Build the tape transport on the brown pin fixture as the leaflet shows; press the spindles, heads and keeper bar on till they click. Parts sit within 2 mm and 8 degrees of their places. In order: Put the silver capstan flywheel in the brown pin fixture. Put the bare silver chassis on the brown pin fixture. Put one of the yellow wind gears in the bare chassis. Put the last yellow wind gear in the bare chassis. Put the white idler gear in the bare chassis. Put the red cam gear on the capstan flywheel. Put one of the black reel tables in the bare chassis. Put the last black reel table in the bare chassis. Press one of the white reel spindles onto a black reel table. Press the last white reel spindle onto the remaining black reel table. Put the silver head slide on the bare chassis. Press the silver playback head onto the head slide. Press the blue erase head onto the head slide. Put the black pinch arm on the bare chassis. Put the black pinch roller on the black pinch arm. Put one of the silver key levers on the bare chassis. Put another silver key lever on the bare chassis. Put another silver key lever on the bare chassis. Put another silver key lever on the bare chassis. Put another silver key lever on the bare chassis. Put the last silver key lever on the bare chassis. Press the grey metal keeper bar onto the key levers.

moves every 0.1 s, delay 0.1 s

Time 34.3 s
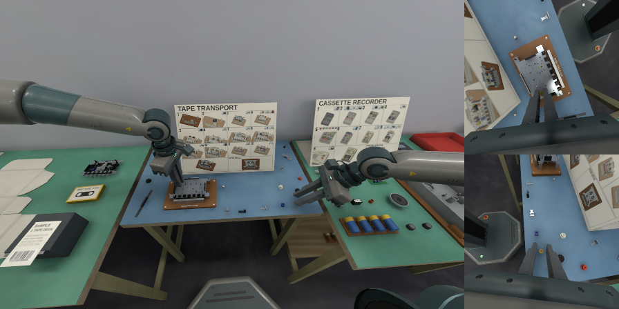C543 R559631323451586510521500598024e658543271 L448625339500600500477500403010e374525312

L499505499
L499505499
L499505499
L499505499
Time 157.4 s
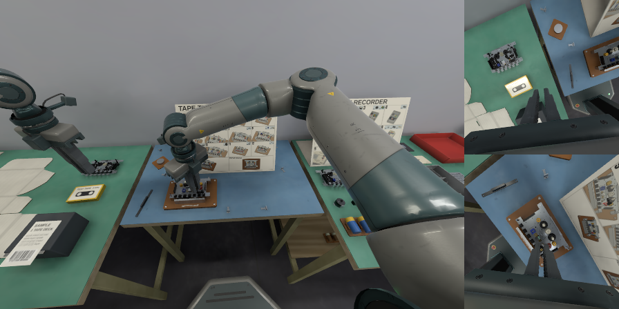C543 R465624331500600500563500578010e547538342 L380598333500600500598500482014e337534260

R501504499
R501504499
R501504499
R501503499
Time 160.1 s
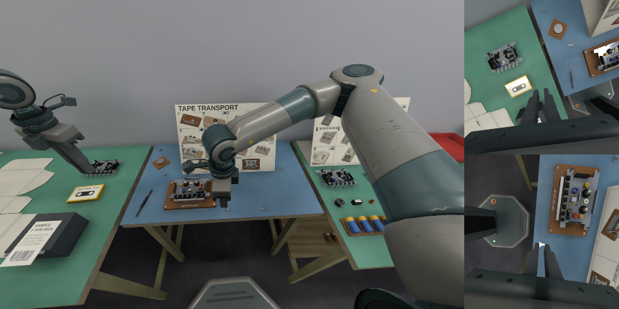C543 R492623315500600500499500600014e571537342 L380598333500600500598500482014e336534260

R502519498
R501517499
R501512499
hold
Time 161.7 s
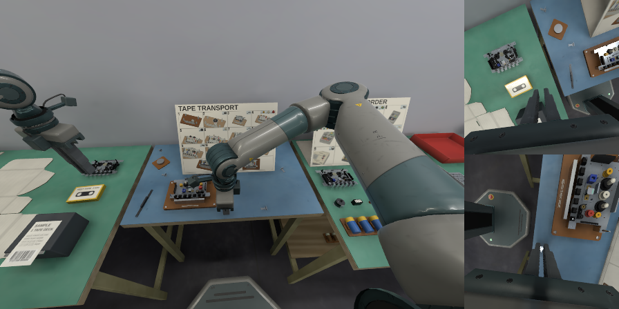C543 R493635315500600500497500600009e570546342 L380598333500600500598500482014e336534260

R501499499500500500491
hold
hold
hold
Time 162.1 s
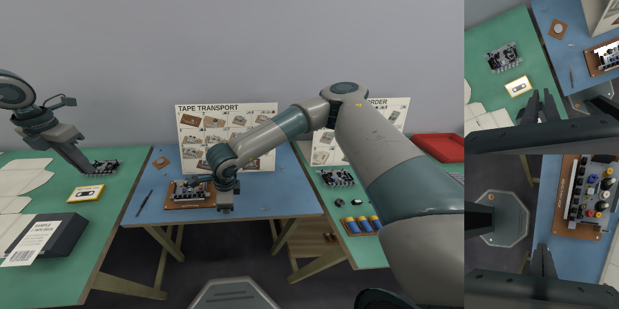C543 R493635315500600500497500600001e570546342 L380598333500600500598500482014e336534260

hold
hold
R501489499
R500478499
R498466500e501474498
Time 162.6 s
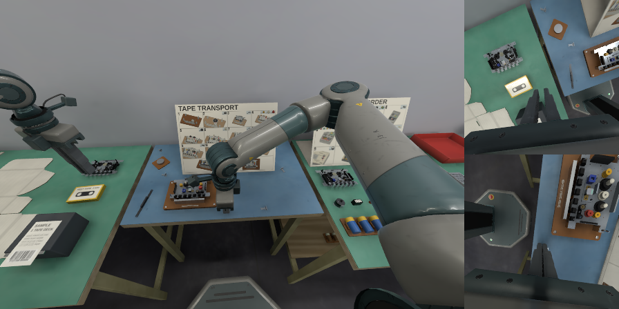C543 R493633315500600500497500600001e570545342 L380598333500600500598500482014e336534260

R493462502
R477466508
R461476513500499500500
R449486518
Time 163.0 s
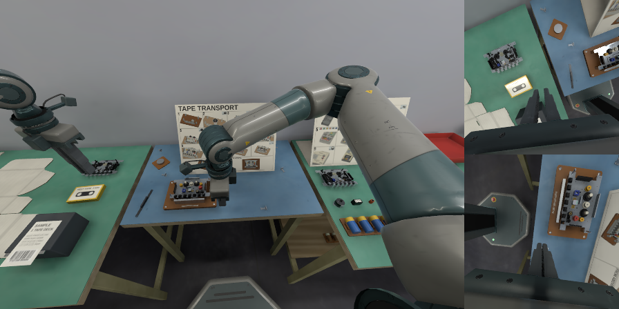C543 R488621317500600500497500600002e569536342 L380598333500600500598500482014e336534260

R446493518
R456499515500499501500
R469504511
R484509506501499501500
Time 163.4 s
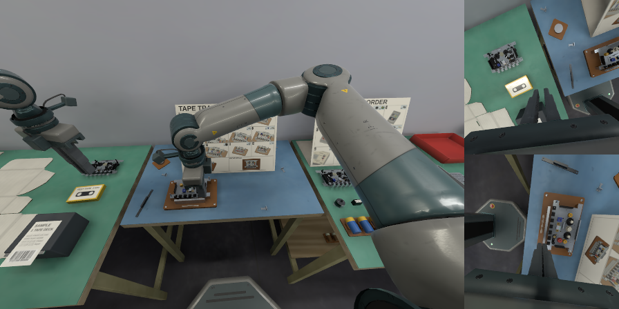C543 R472619323501600499496501600001e554536342 L380598333500600500598500482014e337534260

R493512502
R499510500
Re498502500
R501501499
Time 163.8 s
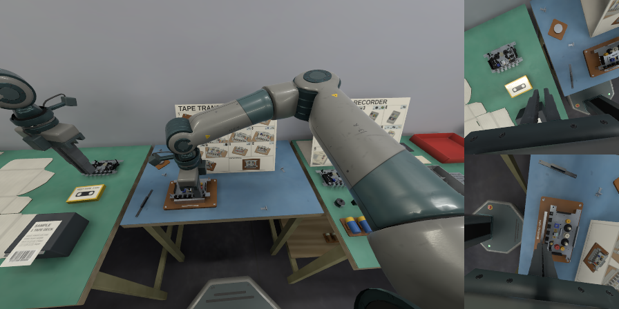C543 R468623324500600500495500600001e550539342 L380598333500600500598500481014e336534260

hold
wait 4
R501500499
R501501499
R502502499
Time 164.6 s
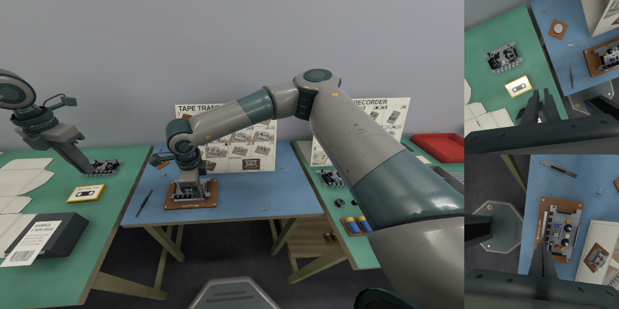C543 R468623324500600500495500600001e550538342 L380598333500600500598500482014e336534260

R502503499
R501504499
R501504499
R501504500
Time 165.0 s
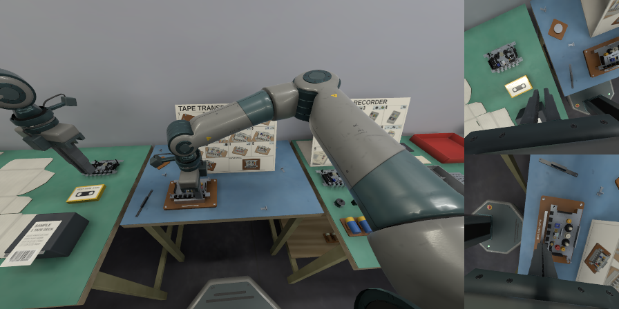C543 R469625324500600500495500600001e550539342 L380598333500600500598500482014e336534260

R501504500
R501503500
hold
hold
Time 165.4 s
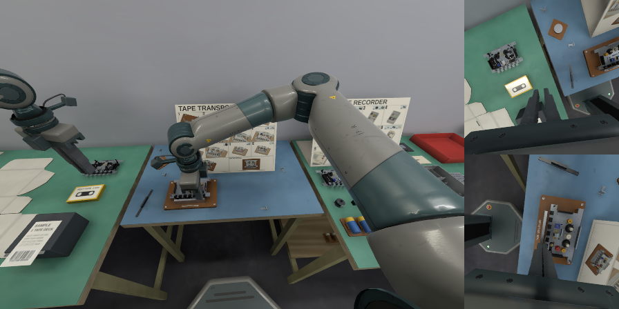C543 R469626324500600500495500600001e550540342 L380598333500600500598500482014e336534260

hold
R501499499500500500510
R501499499500500500507
hold
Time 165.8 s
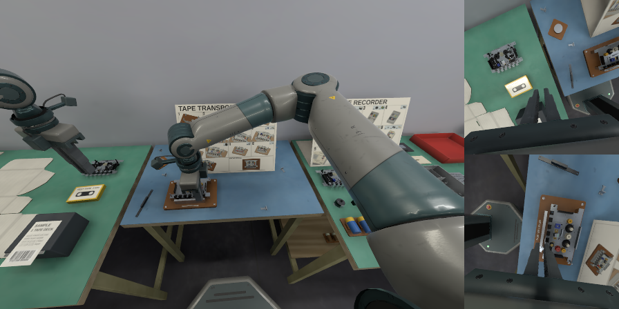C543 R469626324500600500495500600011e550540342 L380598333500600500598500482014e336534260

hold
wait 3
R502487499 L510503504
R506476500500501500504 L521508511
R524470504500505500500 L536515519
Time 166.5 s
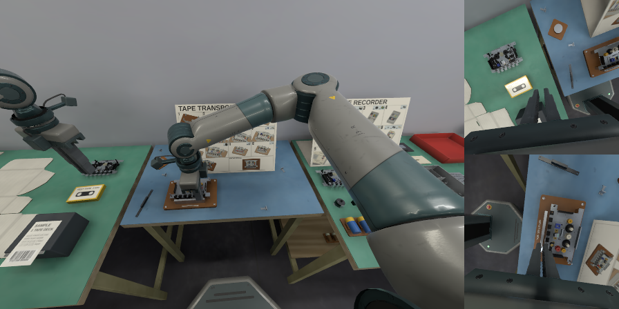C543 R469624324500600500495500600006e551538342 L382599334500600500598500482014e338534263

R545474507500508500500 L547520526
R563479512500511500500 L555524530
R571484513500513500504e572488493 L559525533e530494558
R573486513500513500500e575489488 L560526533e534497559
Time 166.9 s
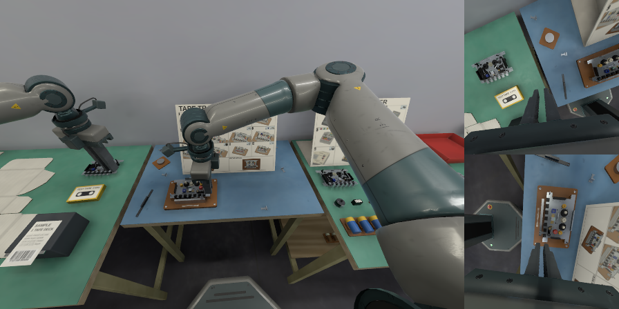C543 R484616327500600501505499600013e570533341 L397606343499600499598500482014e346531280

R573486512500513500503e576491483 L558526533e537499557
R574486512499513499500e576494478 L553527529e536504552
R574486513499514499503e575496474 L546528525
R574487513499514499500e574497469 L533528518
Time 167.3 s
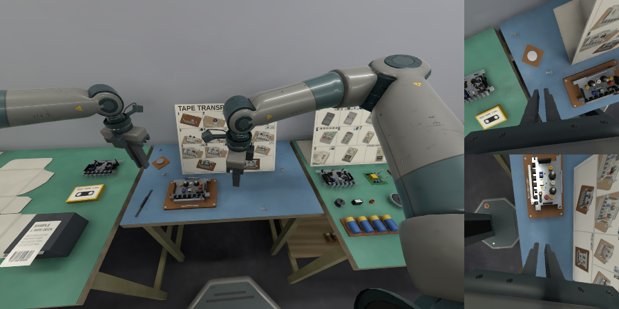C543 R509611332499600500521500598019e597530333 L417615353499600499598500481014e358531298

R574487512500513499500e570499465 L520527511
R574487513500513499500e569500460 L509525504
R573486512500513499505 L503522501
R571487512500513499500 L501520499
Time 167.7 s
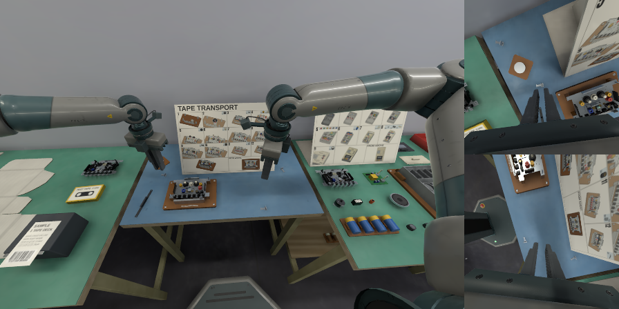C543 R535607336499600500536500593024e621529319 L423625357499600500598500481014e362536304

R568488512500513499500 L501518500
R557492510500510499500 L500512499
R543496507500508499500
R524505504 L500501499
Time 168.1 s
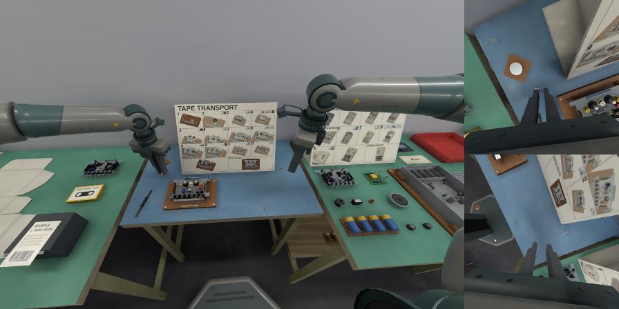C543 R555603340499600500548500588024e634532308 L424631358500600500598500482014e362538305

R510511502e504505497
R502511500e500502501
hold
hold
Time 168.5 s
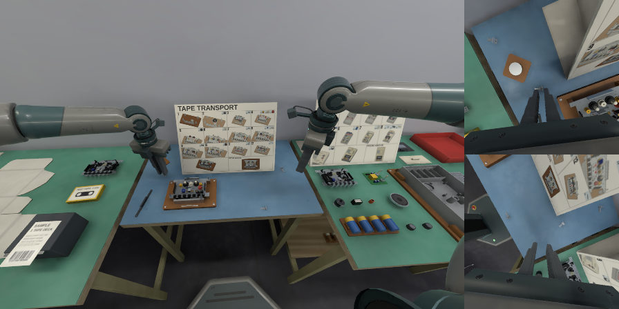C543 R561606341500600500552500586024e638533304 L424631358500600500598500482014e362538305

L500498499
hold
hold
hold
L499499499
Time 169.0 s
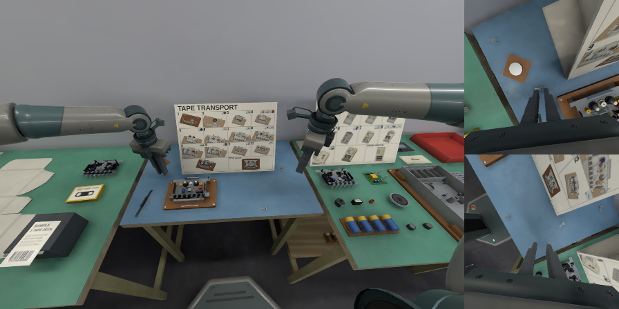C543 R561606341500600500552500586024e638533304 L424631358500600500598500482014e362538304

hold
R499499499
hold
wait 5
L500504499
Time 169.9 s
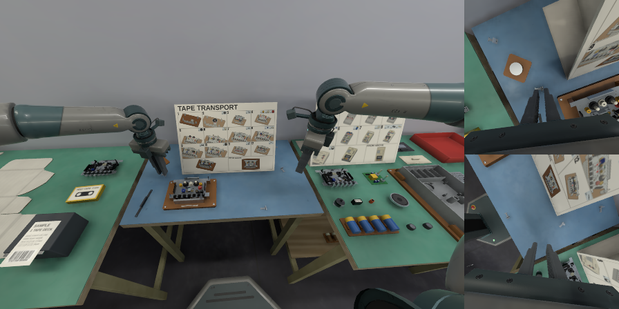C543 R561606341500600500552500586024e637533304 L423631358500600500598500482014e362538304

L500508500500500500496
L500510500
L500509500
L500505499
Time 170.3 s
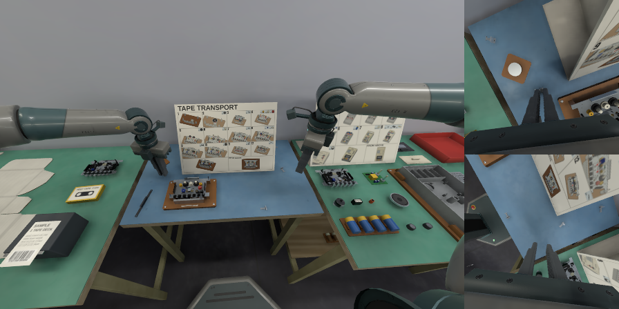C543 R561606341500600500552500586024e637533304 L423634358500600500598500481010e362540305

hold
R500499499
L500499499500500500490
hold
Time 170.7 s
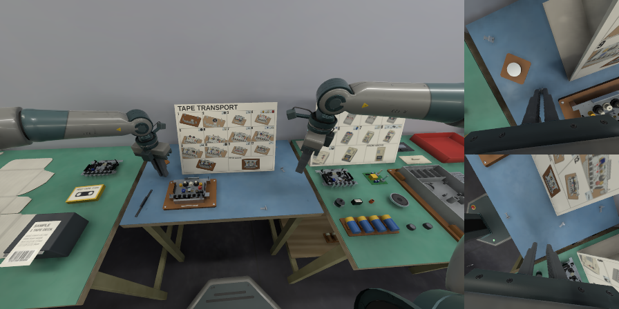C543 R561606341500600500552500586024e637533304 L423635358500600500598500482005e362540305

hold
hold
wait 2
L500489499
L500478499
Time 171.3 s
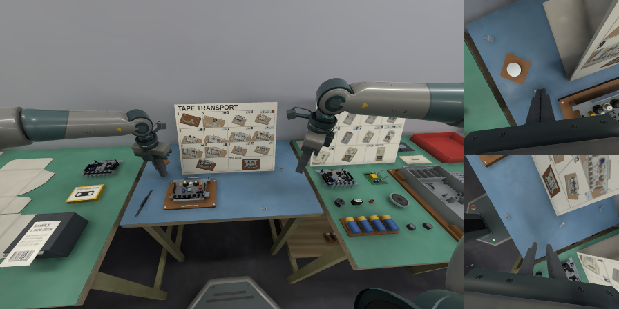C543 R561606341500600500552500586024e637533304 L423634358500600500598500481001e362540305

L502466498500501500500
L505461494500505500500e500479496
L517466485500516500500
L529475476500527500500
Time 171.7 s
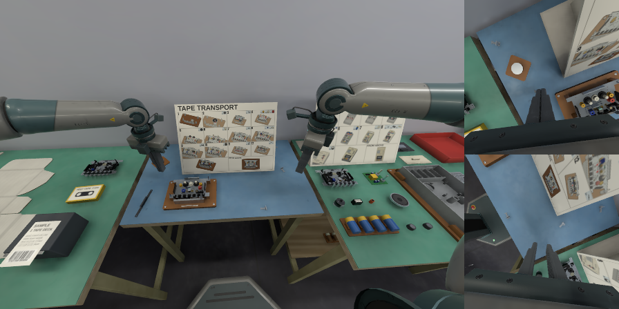C543 R561606341500600500552500586024e637533304 L425622356500600500597500475001e362534303

L538486468500535500500
L542493465500539500500
L543497464499541500500
L544499463499542500500e520496518
